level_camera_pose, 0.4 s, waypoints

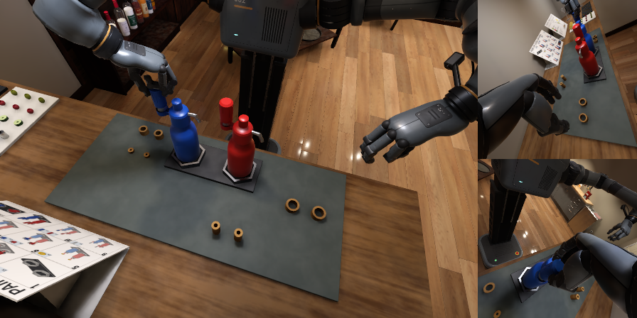R -188 404 470, 0 100 -1, 97 0 24, 24, tips 16 25 123, 25 67 124, 6 65 124, -13 41 61. L 318 396 292, 0 100 0, 97 0 25, 48, tips 17 -15 124, 26 -79 124, 6 -79 125, -13 -40 66. Base. Camera 704, 3 83 55, 100 -4 0
R453601367500600499597500524024t500500500i500500500m500500500r500500500 L579599323500600500597500525048t500500500i500500500m500500500r500500500 B500500500

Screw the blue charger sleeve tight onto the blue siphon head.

R453601368498600498589501454010t504523493i499489497m500490496r500501496 L579599323500600500597500525047m500499500
